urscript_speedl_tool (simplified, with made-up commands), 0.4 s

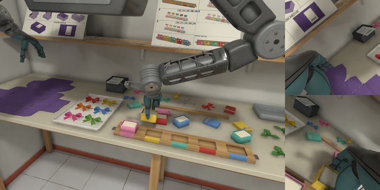R 49 388 670, 0 100 1, 26 -1 96, 41, tips 15 18 124, 24 74 125, 7 74 125, -10 41 58. L -545 228 899, 1 100 1, -39 1 -92, 96, tips 15 12 123, 21 -106 124, 4 -106 125, -13 -107 122. Base. Camera 476, 2 41 91, 100 -5 0

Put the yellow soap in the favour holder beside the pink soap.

right: speedl(in_tool([-0.065, -0.090, 0.052, 0.00, 0.00, -0.01]), a=5)
right: rq_move(185)
right: set_thumb([0.000, 0.000, 0.000])
right: set_index([0.000, 0.000, 0.000])
right: set_middle([0.000, 0.000, 0.000])
right: set_ring([0.000, 0.002, -0.003])
left: speedl(in_tool([0.000, 0.000, 0.000, 0.00, 0.00, 0.00]), a=5)
left: rq_move(0)
left: set_thumb([0.000, 0.000, 0.000])
left: set_index([0.000, 0.000, 0.000])
left: set_middle([0.000, 0.000, 0.000])
left: set_ring([0.000, 0.000, 0.000])
set_base([0.000, 0.000, 0.000])
